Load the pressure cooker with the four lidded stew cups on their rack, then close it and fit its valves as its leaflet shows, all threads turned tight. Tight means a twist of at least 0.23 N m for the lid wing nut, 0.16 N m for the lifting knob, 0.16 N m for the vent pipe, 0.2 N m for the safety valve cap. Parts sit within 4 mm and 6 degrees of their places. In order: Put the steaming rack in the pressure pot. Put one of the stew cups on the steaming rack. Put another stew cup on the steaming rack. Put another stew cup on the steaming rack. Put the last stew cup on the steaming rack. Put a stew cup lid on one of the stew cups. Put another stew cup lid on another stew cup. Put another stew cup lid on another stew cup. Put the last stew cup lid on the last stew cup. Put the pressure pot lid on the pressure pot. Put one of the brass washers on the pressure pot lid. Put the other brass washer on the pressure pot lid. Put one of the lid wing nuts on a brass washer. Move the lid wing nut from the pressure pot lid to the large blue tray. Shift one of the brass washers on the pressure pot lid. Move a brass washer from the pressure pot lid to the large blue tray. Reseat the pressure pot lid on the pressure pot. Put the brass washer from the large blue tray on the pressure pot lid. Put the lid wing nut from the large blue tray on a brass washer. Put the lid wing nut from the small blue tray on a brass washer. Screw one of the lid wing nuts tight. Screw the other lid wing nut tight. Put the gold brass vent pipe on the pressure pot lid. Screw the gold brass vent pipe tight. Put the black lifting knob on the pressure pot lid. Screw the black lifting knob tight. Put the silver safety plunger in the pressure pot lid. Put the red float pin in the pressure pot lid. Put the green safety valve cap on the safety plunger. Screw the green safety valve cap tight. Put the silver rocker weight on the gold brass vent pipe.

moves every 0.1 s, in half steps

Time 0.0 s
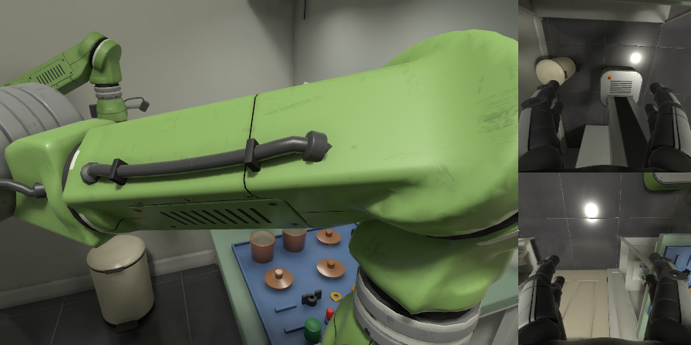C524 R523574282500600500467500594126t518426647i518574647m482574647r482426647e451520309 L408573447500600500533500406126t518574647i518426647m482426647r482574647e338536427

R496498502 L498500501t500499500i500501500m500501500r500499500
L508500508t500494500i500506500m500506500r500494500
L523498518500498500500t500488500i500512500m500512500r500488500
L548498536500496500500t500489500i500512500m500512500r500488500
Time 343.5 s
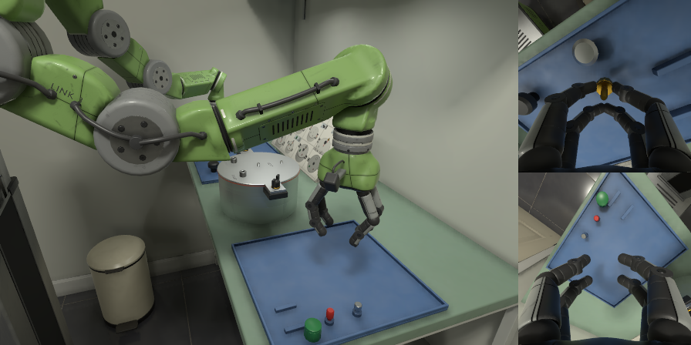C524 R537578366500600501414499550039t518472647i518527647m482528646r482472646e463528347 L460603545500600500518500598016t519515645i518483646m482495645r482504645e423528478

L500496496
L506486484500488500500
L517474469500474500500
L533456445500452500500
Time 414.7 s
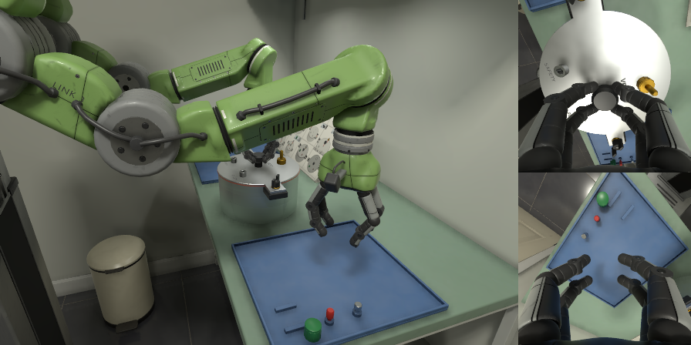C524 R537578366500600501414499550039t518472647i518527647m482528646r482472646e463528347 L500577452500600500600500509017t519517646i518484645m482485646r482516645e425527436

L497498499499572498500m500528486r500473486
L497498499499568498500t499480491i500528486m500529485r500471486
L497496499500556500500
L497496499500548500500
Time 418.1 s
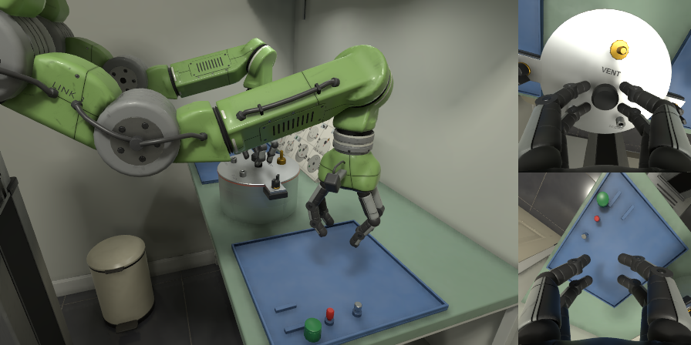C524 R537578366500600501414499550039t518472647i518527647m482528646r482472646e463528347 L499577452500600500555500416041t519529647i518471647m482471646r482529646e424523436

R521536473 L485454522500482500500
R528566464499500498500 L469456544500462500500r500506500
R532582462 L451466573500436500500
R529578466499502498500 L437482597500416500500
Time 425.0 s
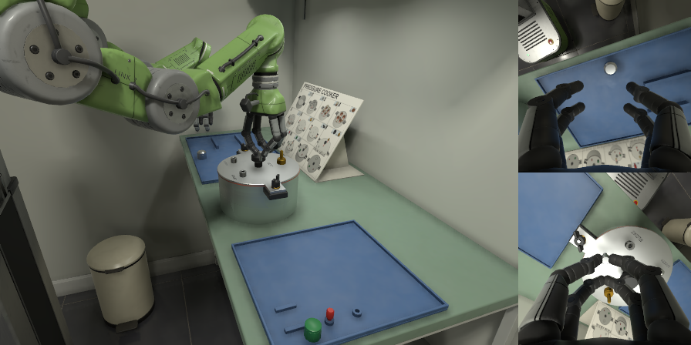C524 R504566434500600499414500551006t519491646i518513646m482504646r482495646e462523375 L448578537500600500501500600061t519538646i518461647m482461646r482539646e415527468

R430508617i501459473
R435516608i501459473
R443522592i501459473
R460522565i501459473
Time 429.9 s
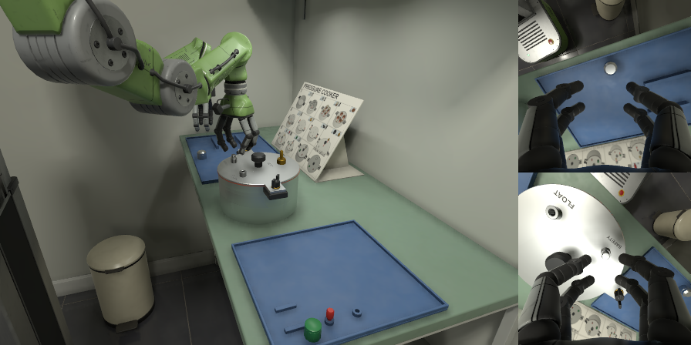C524 R485574463500600500414500551039t518474646i518528647m482524647r482476647e458521391 L448578537500600500501500600061t519538646i518461647m482461646r482539646e415527468

R533456449t500499500i500499500
R552468419
R564482396
R570492385
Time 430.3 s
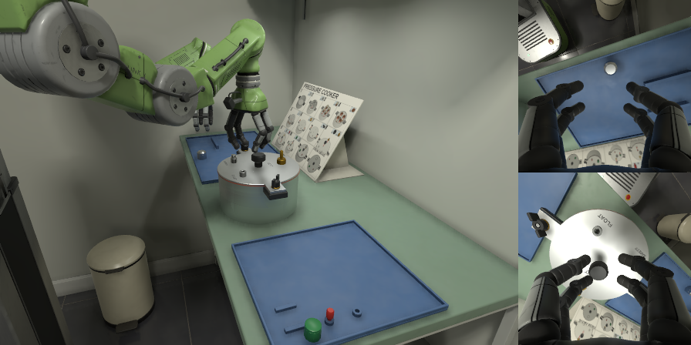C524 R494567449500600500414500551039t518473646i518528647m482527646r482473647e460523381 L448578537500600500501500600061t519538646i518461647m482461646r482539646e415527468

R571494381
R566498380
R564504381
R561510378
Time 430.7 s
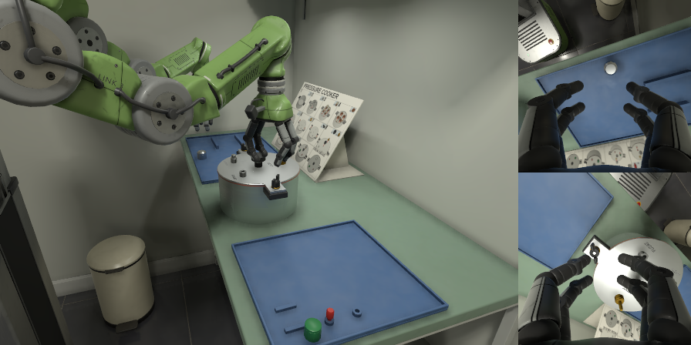C524 R507567425500600501414500551039t518473646i518527647m482527646r482473647e460525367 L448578537500600500501500600061t519538646i518461647m482461646r482539646e415527468

R558514377
R554524377
R552536378
R548548379
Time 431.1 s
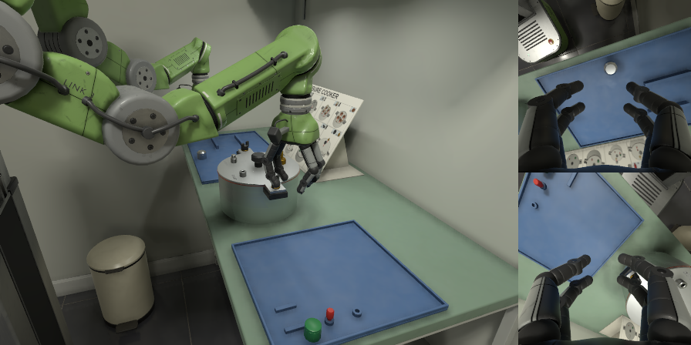C524 R519573398500600500414500551039t518473646i518527647m482527646r482473647e458528355 L448578537500600500501500600061t519538646i518461647m482461646r482539646e415527468

R545554381
R540556381
R538558379
R535558383
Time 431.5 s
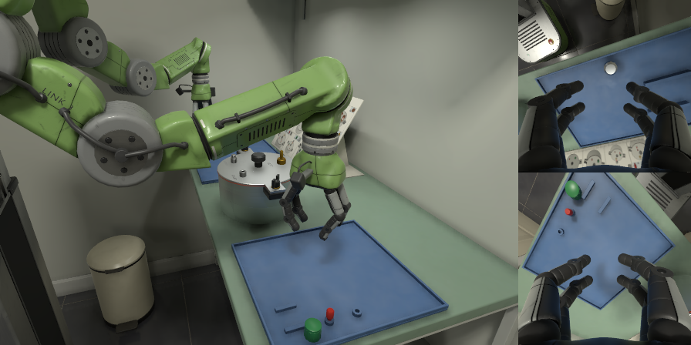C524 R526583377500600500414499551039t518473646i518527647m482527646r482473647e456532348 L448578537500600500501500600061t519538646i518461647m482461646r482539646e415527468

R533560384
R527558395
R521552413
R513542440
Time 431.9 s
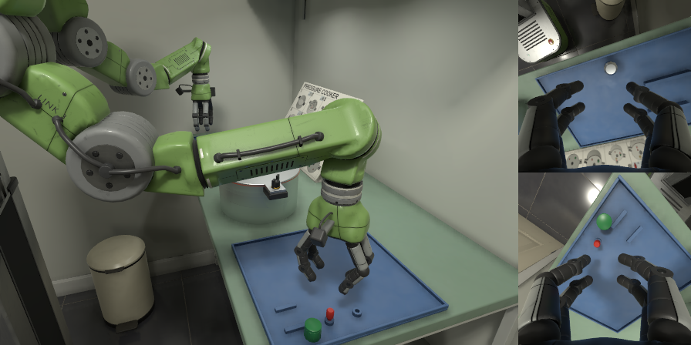C524 R532595354499600500414499551039t518473646i518527647m482527646r482473647e456535344 L448578537500600500501500600061t519538646i518461647m482461646r482539646e415527468

R507532466
R502518484
R499508494
hold
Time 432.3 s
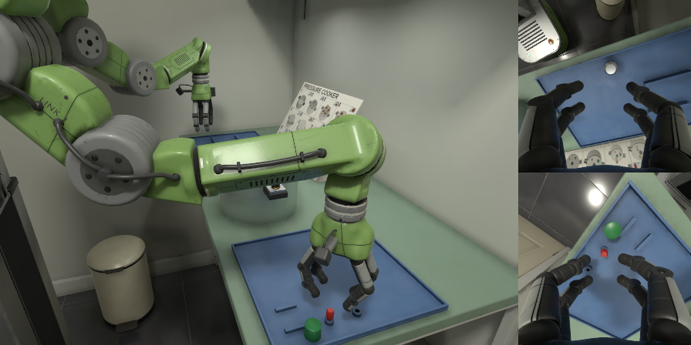C524 R533599351500600500414500551039t518473646i518527647m482527646r482473647e456536343 L448578537500600500501500600061t519538646i518461647m482461646r482539646e415527468

hold
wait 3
R498502501
hold
hold
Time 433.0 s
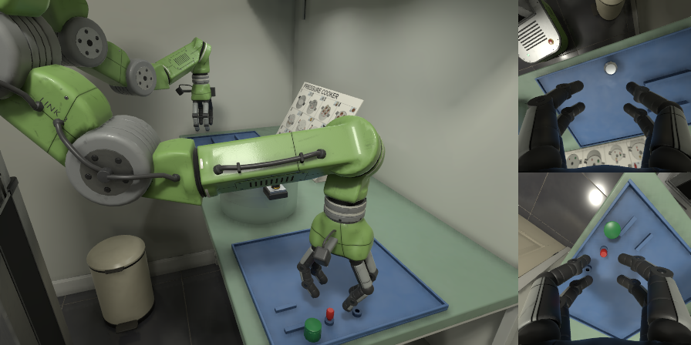C524 R533599352500600500414500551039t518473646i518527647m482527646r482473647e456536343 L448578537500600500501500600061t519538646i518461647m482461646r482539646e415527468

hold
R499506498t500504500i500495500m500496500r500505500
R500514500
R500524500t500504500i500495500m500496500r500505500
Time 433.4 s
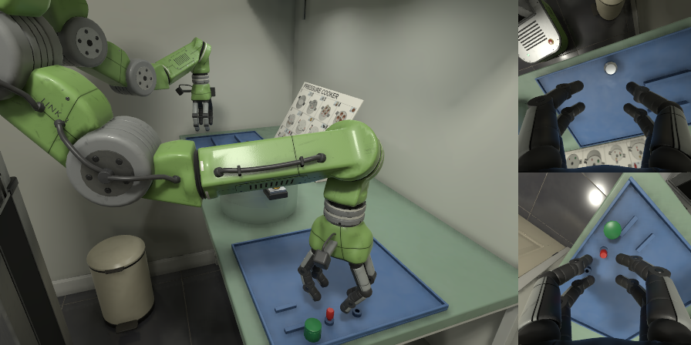C524 R533601352500600499414500551032t518476646i518524647m482524646r482477647e456537343 L448578537500600500501500600061t519538646i518461647m482461646r482539646e415527468

R500530500502498499500t500504500i500495500m500496500r500506500
R497528499t500504500i500495500m500496500r500505500
R499520498t500504500i500495500m500496500r500506500
R499510498t500504500i500495500m500496500r500506500
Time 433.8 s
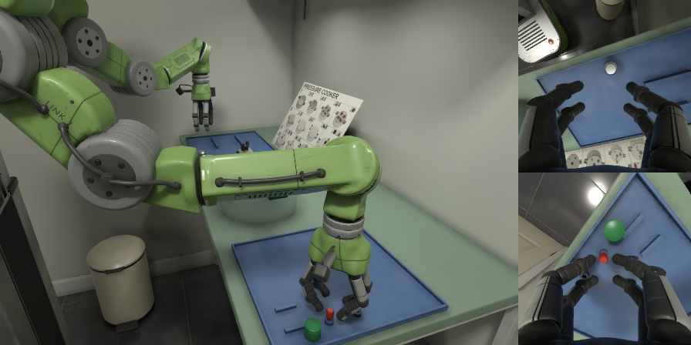C524 R533606352500600500414500550022t518480646i518519647m482520646r482482647e456538343 L448578537500600500501500600061t519538646i518461647m482461646r482539646e415527468

Rt500504500i500495500m500496500r500506500
Rt500504500i500495500m500496500r500506500
Rt500504500i500495500m500496500r500506500
Rt500504501i500495500m500496501r500506500
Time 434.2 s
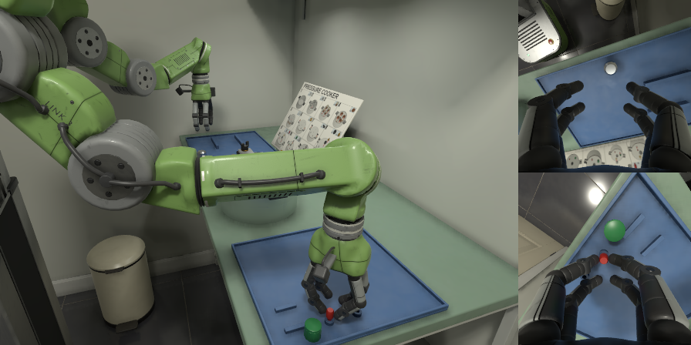C524 R533606352500600500414500550012t518485646i518513647m482515646r482489647e456538343 L448578537500600500501500600061t519538646i518461647m482461646r482539646e415527468

Rt500504501i500495500m500496501r500506500
Rt500499500i500500499m500495500r500505500
Ri500500499m500494499
Rm500494499
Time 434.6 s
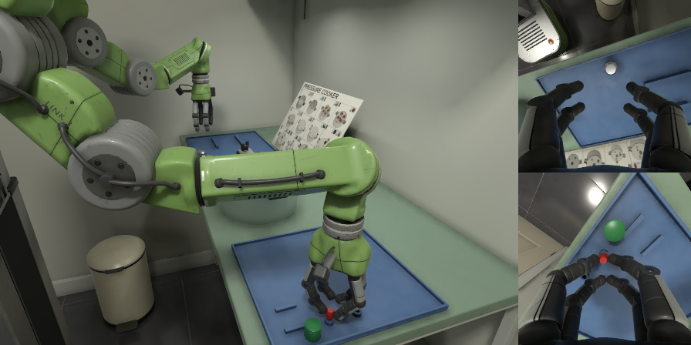C524 R533606352500600500414500550012t518485647i518513647m482509647r482495647e456538343 L448578537500600500501500600061t519538646i518461647m482461646r482539646e415527468

Rm500495500
Rm500495500
Rt500513495i500483493m500484492r500518491
Rt500525487i500468481m500469479r500533477
R499494498t500531481i500459470m500460467r500543464
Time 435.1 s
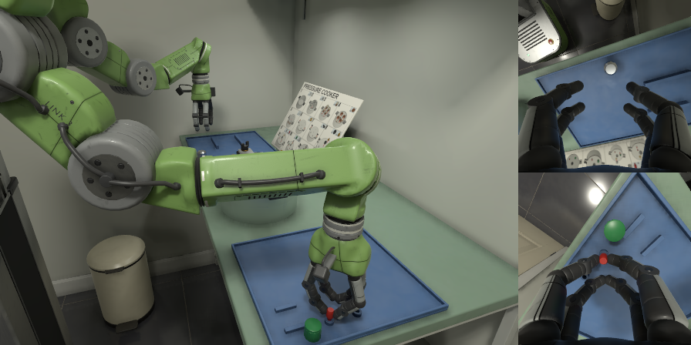C524 R533606352500600500414500550007t518487646i518511646m482506646r482496647e456538343 L448578537500600500501500600061t519538646i518461647m482461646r482539646e415527468

R499486498m500461469r500542466
R499476498
R499470498t501528483
R497472499
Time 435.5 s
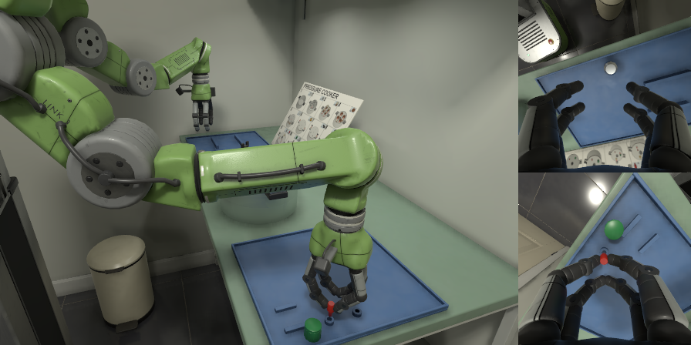C524 R533602352500600500414500550006t518489645i518510645m482505645r482496646e456537343 L448578537500600500501500600061t519538646i518461647m482461646r482539646e415527468

R497478499
R497488499
Re507488501
hold
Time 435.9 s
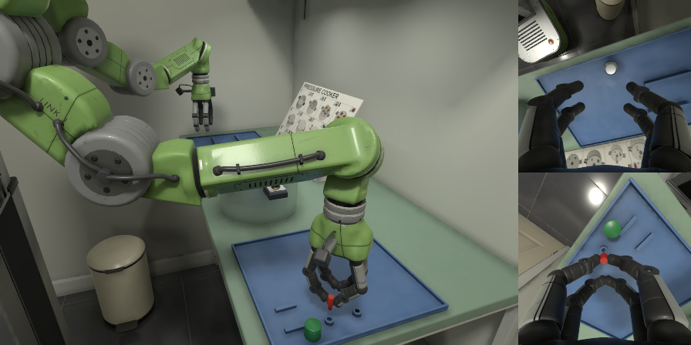C524 R533599352500600500414500550006t519489645i518510645m482505645r482496646e456536343 L448578537500600500501500600061t519538646i518461647m482461646r482539646e415527468

R499500498
R498496501
R491488515
R483478531
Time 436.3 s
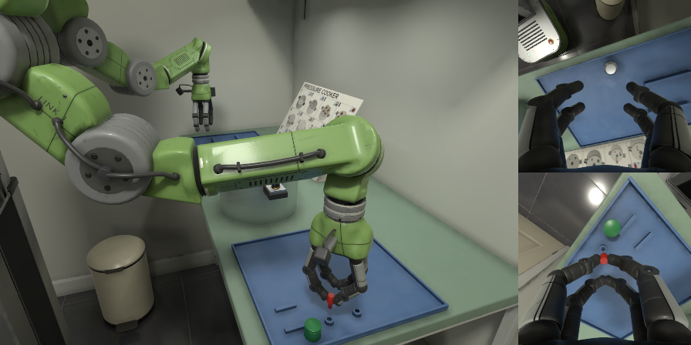C524 R533598353500600500414500550006t519489645i518510645m482505645r482496646e456536344 L448578537500600500501500600061t519538646i518461647m482461646r482539646e415527468

R471464558501500502500
R461448582
R452438601
R447434610500498500500
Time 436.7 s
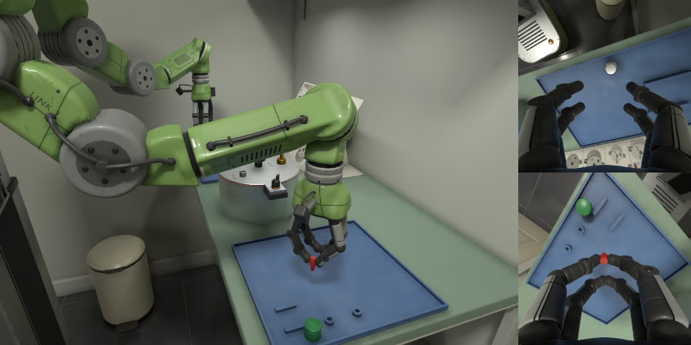C524 R526589369500600500414500550006t519489645i518510645m482505645r482496646e452534346 L448578537500600500501500600061t519538646i518461647m482461646r482539646e415527468

R445434615
R445434615
R445438615
R444440618
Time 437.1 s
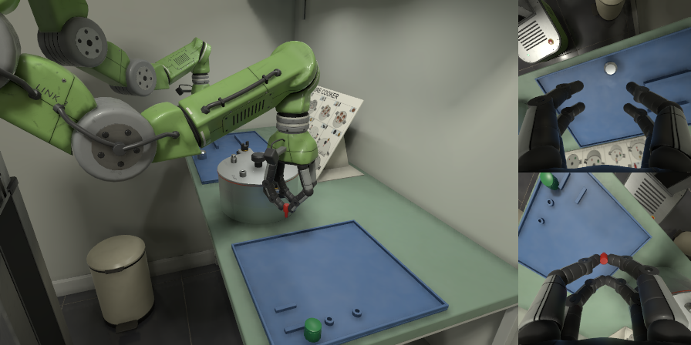C524 R515576393501600499413501550006t519489645i518510645m482505645r482496646e453531350 L448578537500600500501500600061t519538646i518461647m482461646r482539646e415527468

R443450620501498502500
R442462625
R441478627503498503500
R439490626503498503500
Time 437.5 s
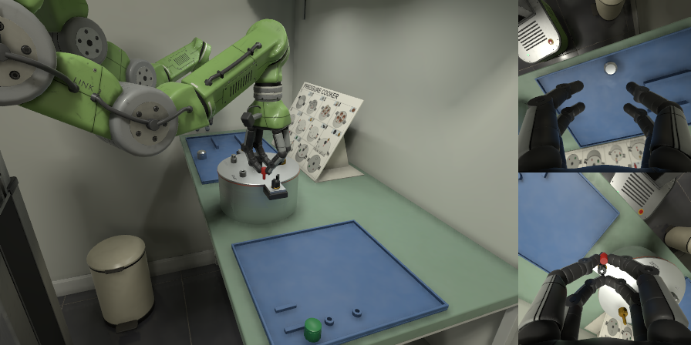C524 R504568418500600499413501549006t519489645i518510645m482505645r482496646e457527362 L448578537500600500501500600061t519538646i518461647m482461646r482539646e415527468

R443500616e510488570
R450504602t499528484i501459471e506486565
R465510571
R478516540
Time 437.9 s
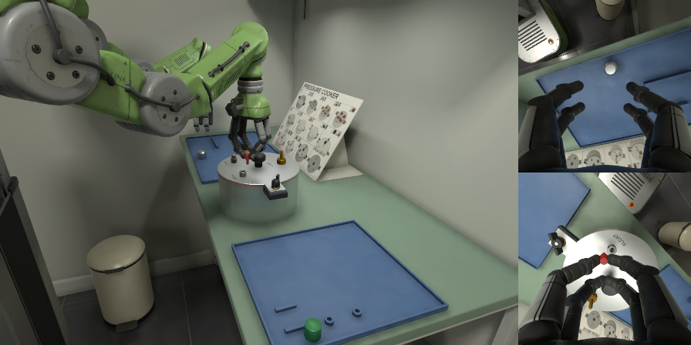C524 R495569438499600499412500548006t518489645i518510645m482505645r482496646e458525374 L448578537500600500501500600061t519538646i518461647m482461646r482539646e415527468

R491512515
R497506503502498499500
hold
hold
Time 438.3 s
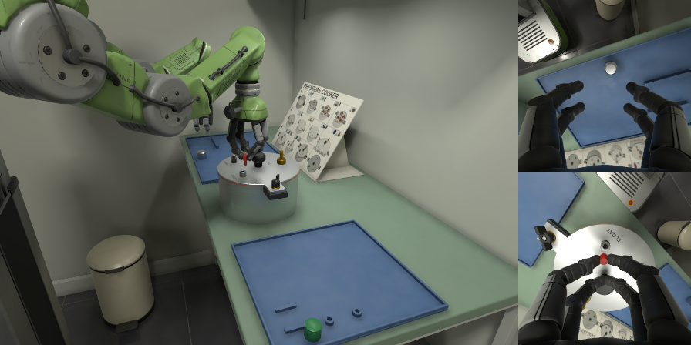C524 R494571442500600500412500547006t517489645i518510645m482505645r482496646e458526375 L448578537500600500501500600061t519538646i518461647m482461646r482539646e415527468

hold
hold
hold
hold
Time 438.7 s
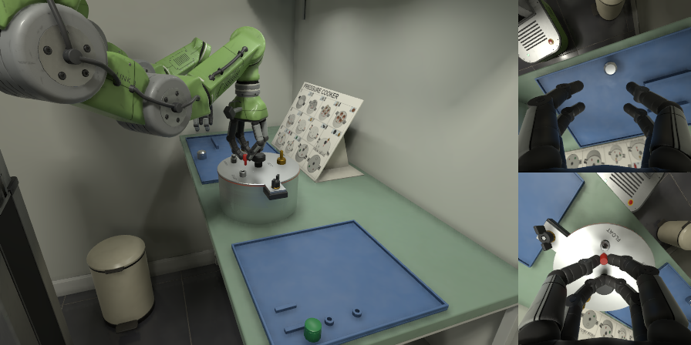C524 R494571442500600500412500547006t517489645i518510645m482505645r482496646e458526375 L448578537500600500501500600061t519538646i518461647m482461646r482539646e415527468

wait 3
R498498496
hold
hold
R498502494
R495504493
R493506490
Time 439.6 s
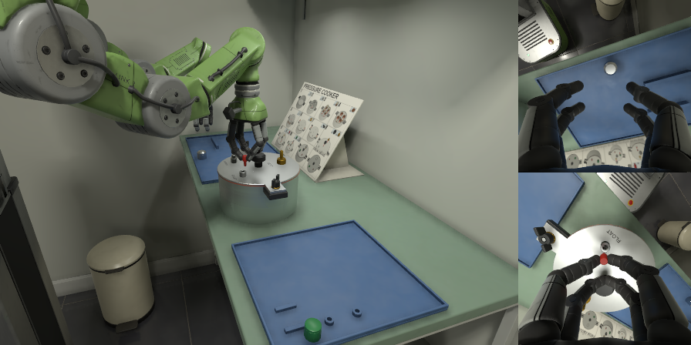C524 R493572442500600500412500547006t517489645i518510645m482505645r482496646e458526375 L448578537500600500501500600061t519538646i518461647m482461646r482539646e415527468

R491506489
R491508489
R494506492
R498506494
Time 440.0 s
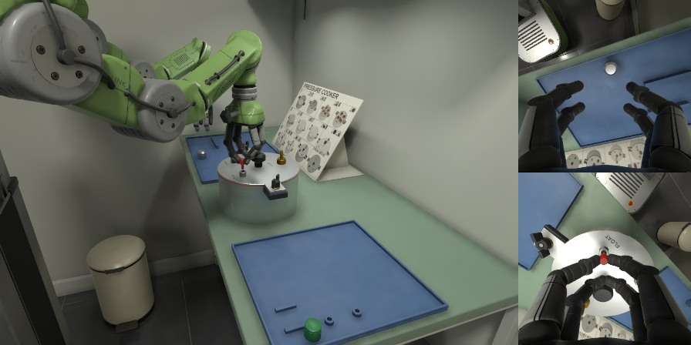C524 R492573440500600500412500547006t517489645i518510645m482505645r482496646e457527373 L448578537500600500501500600061t519538646i518461647m482461646r482539646e415527468

R498508496
R499510498
R499510498
R499510498
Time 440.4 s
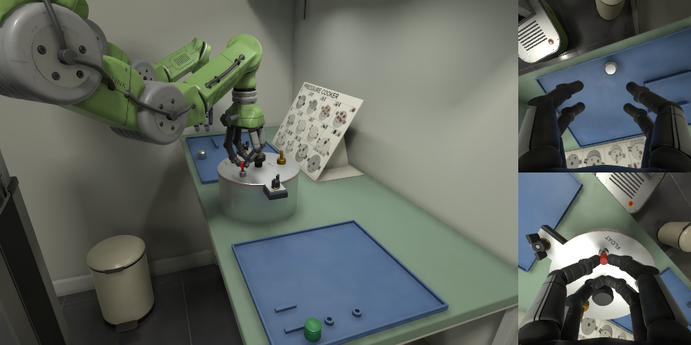C524 R492575440500600500412500547006t517489645i518510645m482505645r482496646e457528373 L448578537500600500501500600061t519538646i518461647m482461646r482539646e415527468

R498512496
R498512496
R499510498
R499506498
